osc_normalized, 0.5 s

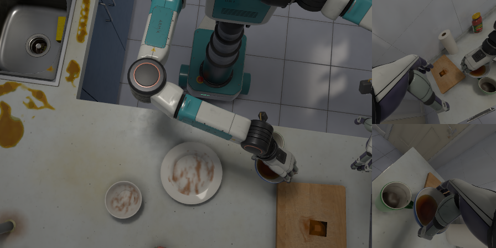R 540 167 159, 22 -3 -98, 20 98 1, 93, tips 15 -13 120, 21 109 116, 4 108 122, -12 105 119, -29 99 100. L 480 310 379, 0 0 -100, -100 0 0, 93, tips 15 10 122, 21 -103 119, 4 -105 123, -13 -106 119, -28 -102 98. Camera 614 -107 1157, -16 -1 -99, -13 99 1

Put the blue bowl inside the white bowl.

[-0.137, 0.016, -0.005, -0.073, -0.493, 0.009, -0.97, 0.000, 0.000, 0.000, 0.000, 0.000, 0.000, 0.000, 0.000, 0.000, 0.005, -0.010, 0.002, 0.000, 0.000, 0.000, 0.000, 0.000, 0.000, 0.000, 0.000, 0.000, -1.00, 0.000, 0.000, 0.000, 0.000, 0.000, 0.000, 0.000, 0.000, 0.000, 0.000, 0.000, 0.000, 0.000, 0.000, 0.000]
